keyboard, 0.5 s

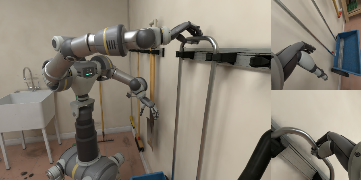R 236 -24 618, 87 50 -2, 49 -85 17, 0, tips 13 31 104, 18 42 105, 3 36 101, -10 42 101, -23 46 92. L 67 393 838, 0 100 0, -83 0 56, 81, tips 13 10 103, 18 -89 104, 3 -89 105, -11 -90 102, -24 -88 86. Camera 1434, -1 27 96, 100 2 0

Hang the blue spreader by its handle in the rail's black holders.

R> z15 thumb 0 -13 1 index 0 13 0 middle -2 16 2 ring 0 13 1 little -1 11 0
